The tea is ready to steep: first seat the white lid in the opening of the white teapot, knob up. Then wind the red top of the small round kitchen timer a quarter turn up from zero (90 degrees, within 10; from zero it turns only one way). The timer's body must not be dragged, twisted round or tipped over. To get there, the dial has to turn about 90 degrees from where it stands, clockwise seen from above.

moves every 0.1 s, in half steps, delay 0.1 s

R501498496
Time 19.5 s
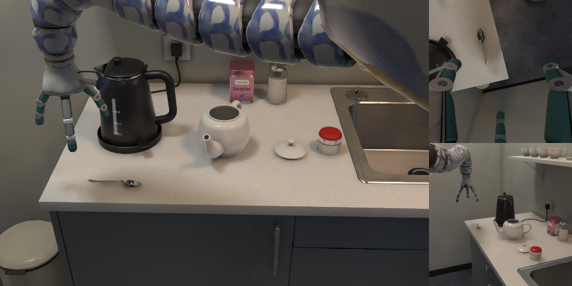C535 R422653489500600500426500432142t500418647i571541647m429541647e481576458

R501492497
R501480497e497478503
R501462497e497458503
R499444498e497440503
R499430496e497434503
R501438496e497440503
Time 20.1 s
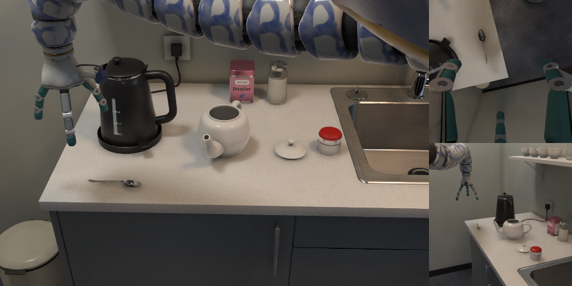C535 R422648489500600500426500432142t500418647i571541647m429541647e481571458

R501440496e498442501
R501442497e497440503
R499442498e497438503
R499450498e497442503
R499466496e496456501
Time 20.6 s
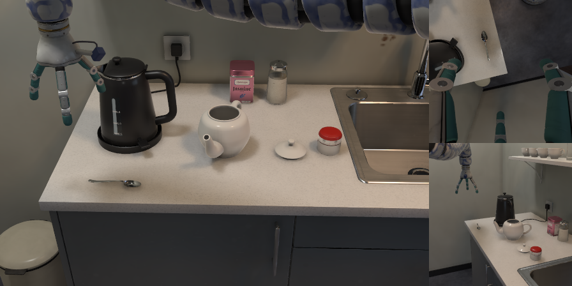C535 R423636489500600500426500432142t500418647i571541647m429541647e481560459

Re494474502
hold
hold
hold
R527506510503496495500t500502500i498499500m502499500
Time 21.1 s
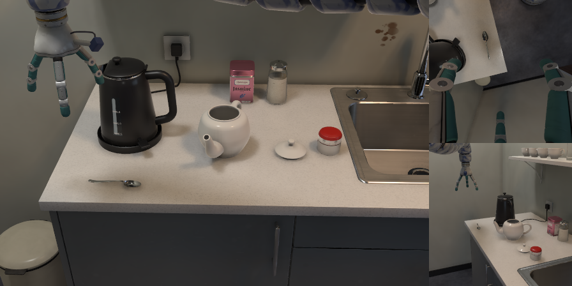C535 R422632489500600500426500432142t500418647i571541647m429541647e481555458

R554518529506494492500t500512500i490494500m510494500
R583530546506492487500i490494500m510494500
R599536558508490487500t500510499i491495499m509495499
R611540560508490485500t500506499i491495499m509495499
R618542562508490485500t500505500i490495500m510495500
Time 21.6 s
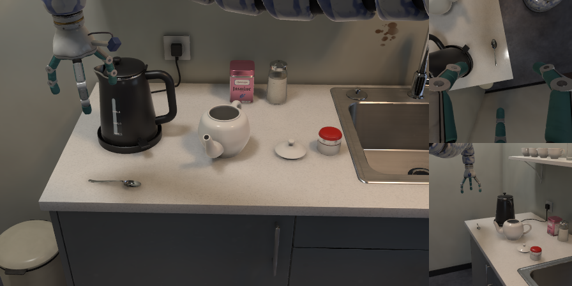C535 R433636496505600503429506429122t500431647i560534647m440534647e487560460

R619538560506492487500t500505500i489494500m511494500
R619538560506494492500t500507500i489494500m511494500
R620538557504496494500t500508500i490494500m510494500
R622534556505496496500t500509500i490494500m510494500
R623534554t500509500i490494500m510494500
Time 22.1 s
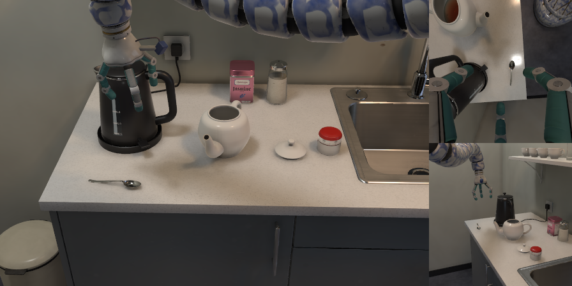C535 R457645509512599508434514426091t500441646i544526647m456526647e501570463

R626534551t500509500i490494500m510494500
R628530548t500508500i496497500m504497500
R629530546498502501500t500512500i496498500m504498500
R631526545t500512500e583526515
R632528543497504503500t500506499i490494498m510494498e580528513
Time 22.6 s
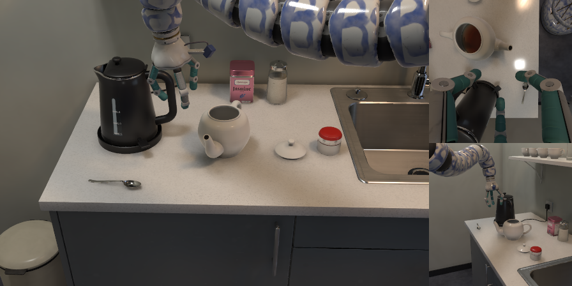C535 R482652520513599509435515425065t500456647i533519647m467519647e517578464

R633526540497506503500t500503500i499499500m501499500e579526510
R634526536497506505500t500508499i492495498m508495498e572528508
R633526534497506505500t500502501i503502501m497502501e571526506
R632528530496504506500e568528507
R632530528496504506500i505503501m495503501
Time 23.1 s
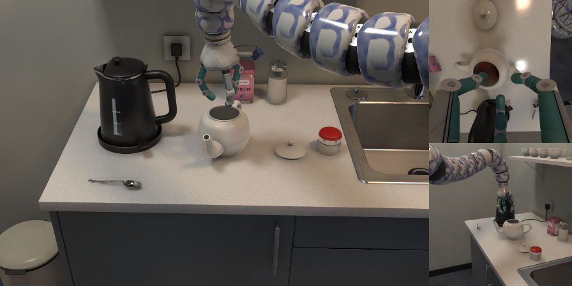C535 R509657528510599507432512427046t500467646i526515646m474515646e533584465

R626532525496506506500e556536509
R625538522496506508500e546552510
R626546519496506508500e547564514
R618554518496506508500
R603562512496506508500
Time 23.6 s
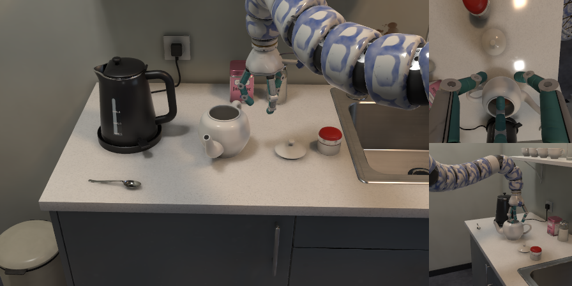C535 R535665534505600503429505430055t500465647i531518647m469518647e544592467

R580560507496506506500
R556556503497504505500
R532538500
hold
hold
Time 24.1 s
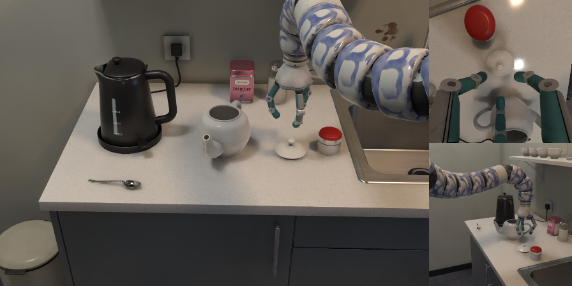C535 R550677536501600500427500432055t500465647i531518647m469518647e555601470

R499498498
hold
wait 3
R500496494
R500494494
hold
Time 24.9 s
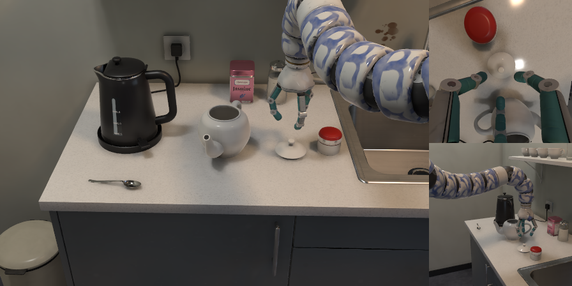C535 R551678536500600500427500432055t500465647i531518647m469518647e555602470

hold
hold
R501528497t500504500i497498500m503498500
R503558497t500506500i496497500m504497500
R505584496t500506500i496497500m504497500
R505590496t500506500i496498500m504498500
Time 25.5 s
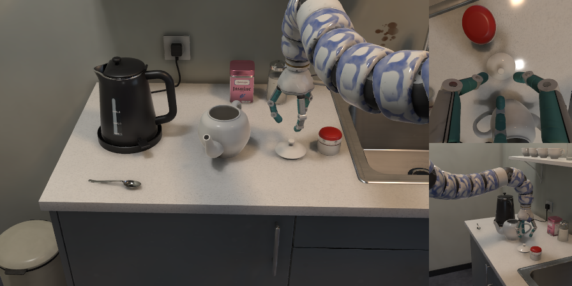C535 R551681536500600500427500432049t500468647i529517647m471517647e556604470

R504578494t500506500i495498500m505498500
R503554495501500502500t500506500i496498500m505498500
R500528494t500506500i496497500m504497500
Rt500506500i496497500m504497500
R499504498t500506500i496498500m504497500
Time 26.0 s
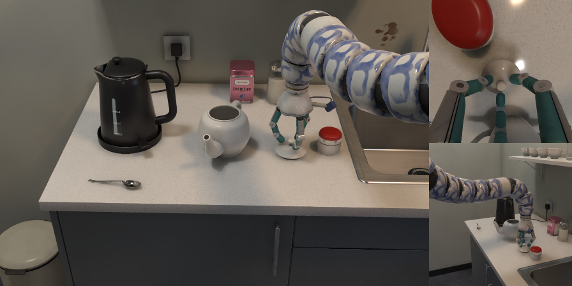C535 R552695536500600500427500432034t500478647i523513647m477513647e561610472

Rt500506500i495498500m505498500
Rt500506500i495498500m505498500
Rt500506500i496497500m505498500
Rt500506500i496497500m505497500
Ri495497500m505497500
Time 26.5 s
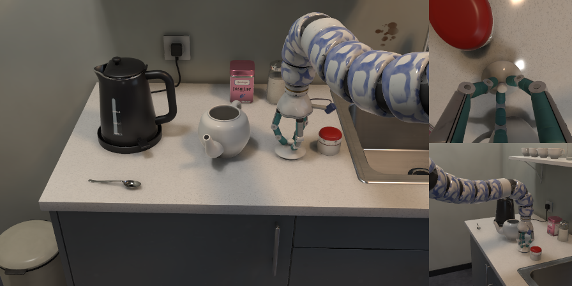C535 R552696536500600500427500432018t500487647i516510647m484510647e562611472

Rt500504498i496498498m504497498
R501498496t500508495i491495494m509494494
Rt500512493i486492491m514492491
Rm514491492
R499486498
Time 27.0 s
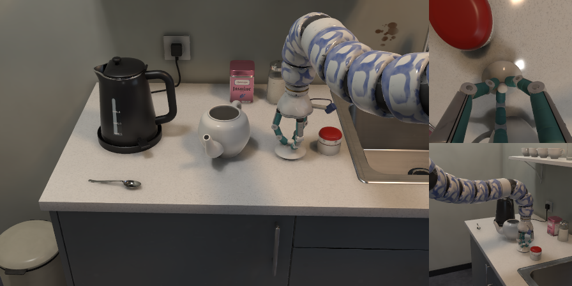C535 R552696536500600500427500432014t500489647i515509646m485509646e562611472

R497468499m513492493
R487436500
R470406504
R447382507
R432374512e462420519
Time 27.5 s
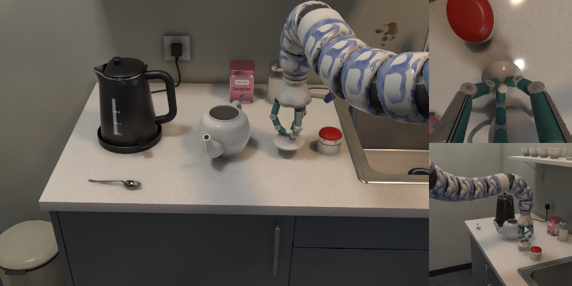C535 R549686537500600500427500432014t500489647i515509646m485509646e558607471

R415378511
R406386510
R392400511
R379420509
R375442506
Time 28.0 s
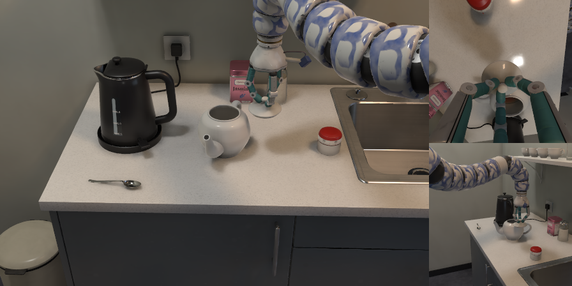C535 R531664539500600500427500432014t500489647i515509646m485509646e550592475

R375464504
R391486501
R411502500
R441508501
R468506498
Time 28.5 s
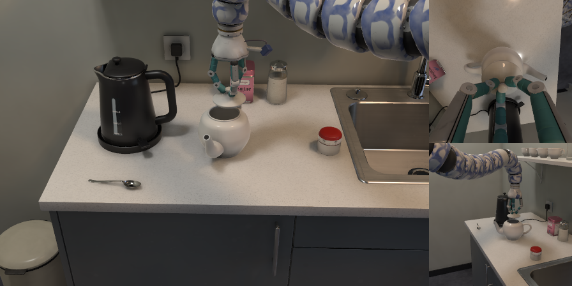C535 R509659541501600500427500432014t500489647i515509646m485509646e543582483

hold
hold
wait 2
R501498497
R501502497
R501506497
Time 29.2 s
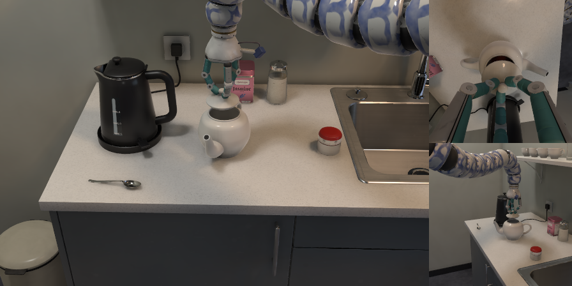C535 R506660541500600500427500432014t500489647i515509646m485509646e541581485

R501508497
R501508497
R501508497
R501510497
R503510497
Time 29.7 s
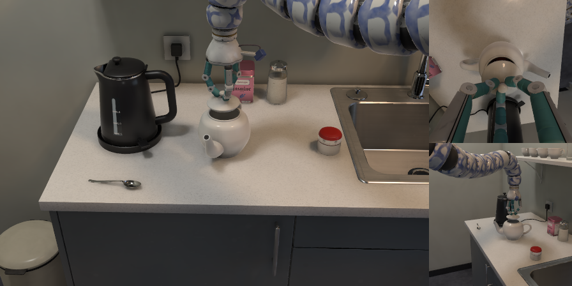C535 R507662541500600500427500432014t500489647i515509646m485509646e542582485

R503510497
R501508497
R501508497i487492493m514492492
R501508497
R501510497
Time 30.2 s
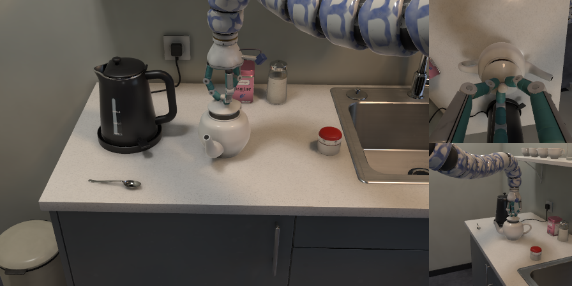C535 R507665541500600500427500432014t500489647i515509646m486509646e542584485

R501510496
R501510496
R501510496
R501510497
R501510497
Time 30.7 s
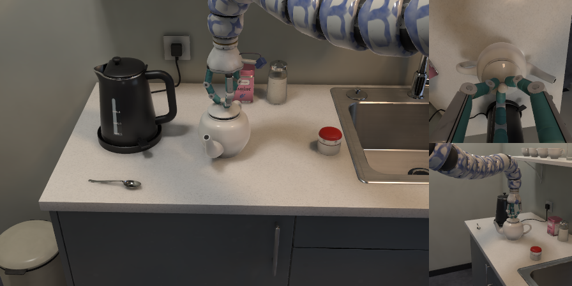C535 R507667541500600500427500432014t500489647i515509646m486509646e542585485

R501510497
R501512496
R501512496
R501496496
hold
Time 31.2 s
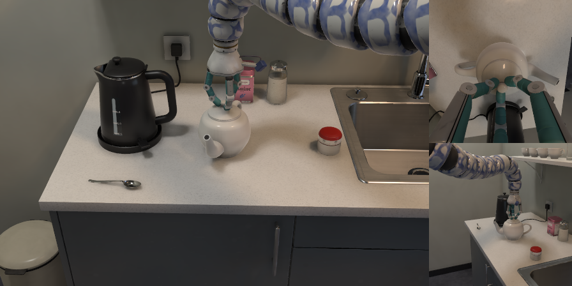C535 R507669541500600500427500432014t500489647i515508646m486509646e542585486

hold
hold
hold
hold
Rt500509495i490495495m510494495
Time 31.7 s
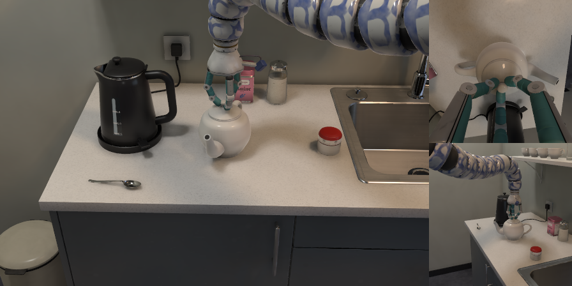C535 R507669541500600500427500432014t500489647i515508646m486509646e542585486

Rt500503499i496498499m503498499
Rt500499500i501501500m499501500
Rt500497500i503502500m497502500
Rt500495500i504503500m496503500
Rt500480499i514508500m486508500
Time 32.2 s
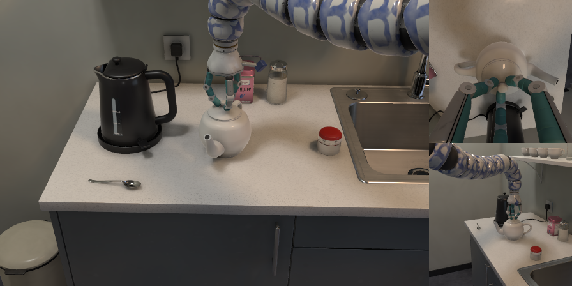C535 R507669541500600500427500432018t500487647i517509646m484510646e542585486

Rt500483499i511507500m490505500
Ri506504500
Rt500498500
R499498496
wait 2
R501494496
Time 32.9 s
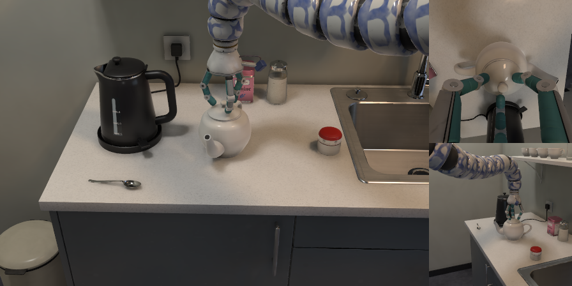C535 R507669541500600500427500432046t500469646i527516646m473516646e542585486

R501476496
R508456497
R542444499
R582444498498498501500
R620462498
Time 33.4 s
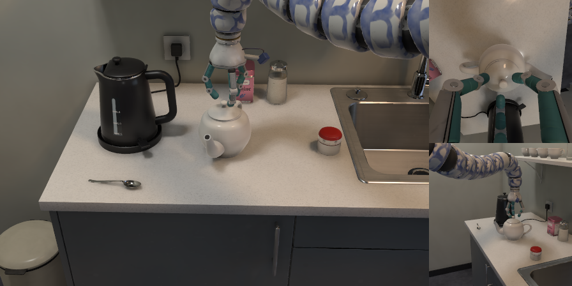C535 R510663541500600500427500432046t500469646i527516646m473516646e543584484

R639486494496498499500
R648506495
R649520491497498497500e551534475
R647526491e546538479
R648530489497498499500
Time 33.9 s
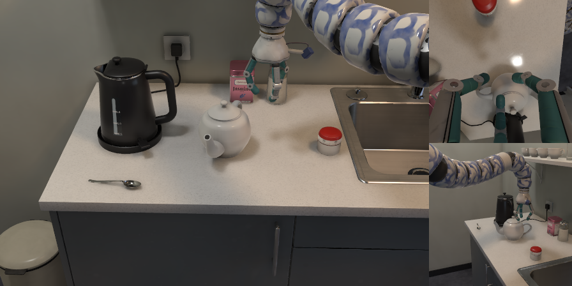C535 R538661541499600499428499431046t500469646i527516646m473516646e554587478

R645536488499498498500
R645540486
R631546482501498497500
R620544486504498499500
R592544484
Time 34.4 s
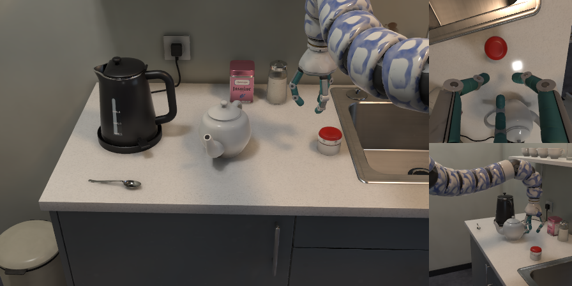C535 R567669539500600499428499430046t500469646i527516646m473516646e563596474

R565542487502498499500
R537528492
hold
hold
R501498497502500499500
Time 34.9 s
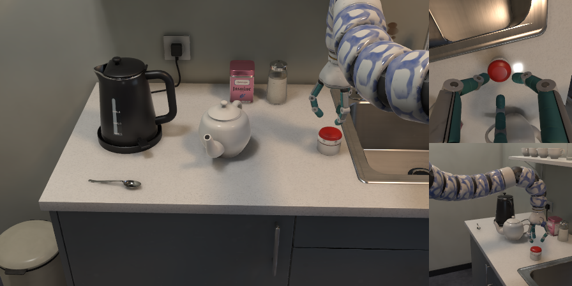C535 R577676538500600499429499430046t500469646i527516646m473516646e568602472

hold
hold
hold
R501516497
R502536499
R504548499
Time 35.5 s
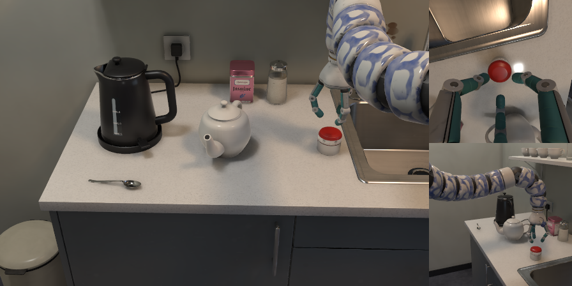C535 R577677538500600500429500429046t500469646i527516646m473516646e568602472

R502548499
R501540497
R501532496
R499522496
R499516498
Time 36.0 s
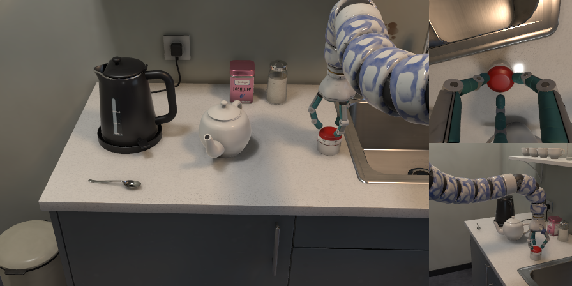C535 R578686538500600500429500429046t500469646i527516646m473516646e572607472

R499512498
R501510497
R501508497500510500500m500500501
R501508497500522500500
R501508497500538500500i499499500
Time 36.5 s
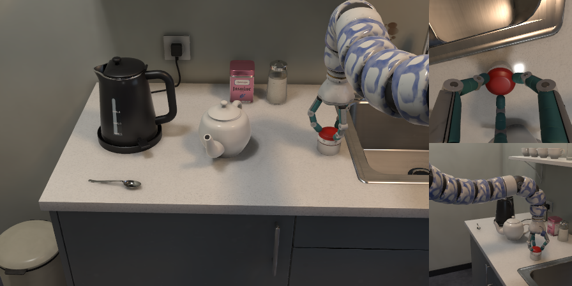C535 R578688538500600500428500430046t500470646i527516646m473516646e572608472

R501508497500552500500t500499500m499499501
R501506497499560498500t500499501
R501506497499564498500
R501506497499566498500t500501500i496498499m501497500
R501508496500566500500t500504499i492496498m506495499
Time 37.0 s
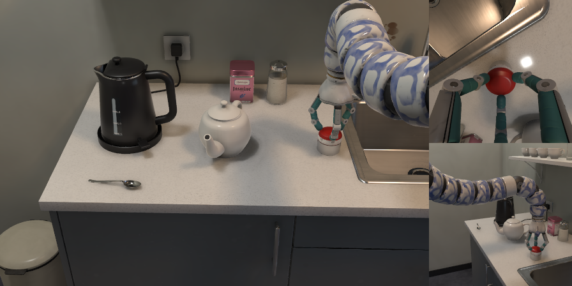C535 R578688538500600501410500457046t500470646i528516647m474517646e572609472

R501508496498566501500i493496498m505495499
R501506496498566501500i494497498
R501508496498566501500t500502499m503496499
R501508496500568500500i495498499
R501508496500568500500t500501500m502496499
